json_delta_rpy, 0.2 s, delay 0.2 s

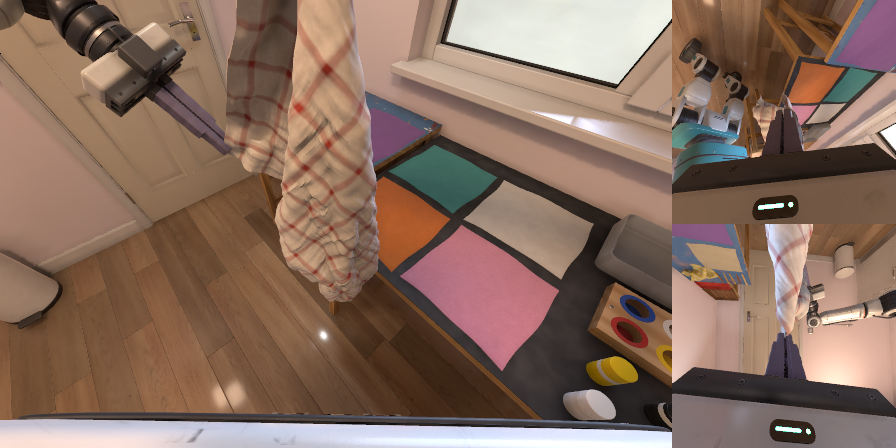R 440 24 1374, 58 71 -40, -72 68 14, 2. L 516 199 1067, -9 -62 -78, 90 -39 21, 2. Base. Camera 146 1 1304, 63 1 -77, 1 -100 0

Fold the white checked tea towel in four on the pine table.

{"right": {"grip": 0.00}, "left": {"grip": 0.04}}
